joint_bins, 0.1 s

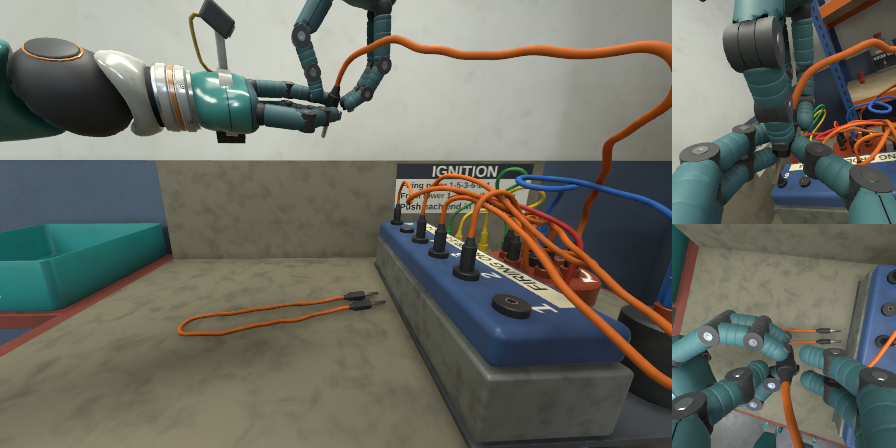R joints 129 53 -88 93 -69 72 -34, 513 -28 1167, 30 23 -93, 21 -96 -17, 25, tips 0 -21 145, 12 21 147, -12 21 147. L joints 67 58 -49 111 125 -9 16, 521 -16 1148, 36 -93 4, -81 -34 -47, 8, tips 0 13 145, 12 -12 146, -12 -13 146. Torso joints 470. Base. Head -4 13. Camera 201 -7 1072, 97 -7 -23, -7 -100 0

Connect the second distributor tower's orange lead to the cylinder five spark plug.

128 128 128 128 128 128 128 47 128 130 128 128 126 128 128 126 128 128 128 128 128 128 128 128 0 128 128 128 128 128 128 128 128 128 128 128 128 128 128 128
